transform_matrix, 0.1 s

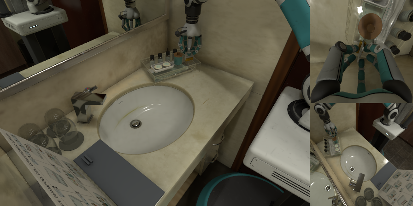R 641 -265 911, -3 3 -100, 47 -88 -4, 31, tips 0 -24 146, 23 -7 147, 14 19 147, -14 19 147, -23 -7 147. Base. Camera 149 565 1416, 50 -54 -68, -76 -65 -4
matrix: 0.883 0.468 -0.032 0.641 0.469 -0.883 0.032 -0.265 -0.013 -0.044 -0.999 0.911; gripper: 0.031; thumb: 0.000 -0.024 0.146; index: 0.023 -0.007 0.147; middle: 0.014 0.019 0.147; ring: -0.014 0.019 0.147; little: -0.023 -0.007 0.147
base: 0.000 0.000 0.000

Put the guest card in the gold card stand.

matrix: 0.883 0.468 -0.032 0.641 0.469 -0.883 0.033 -0.265 -0.013 -0.044 -0.999 0.916; gripper: 0.033; thumb: 0.000 -0.026 0.147; index: 0.025 -0.008 0.147; middle: 0.015 0.021 0.147; ring: -0.015 0.021 0.147; little: -0.024 -0.008 0.147
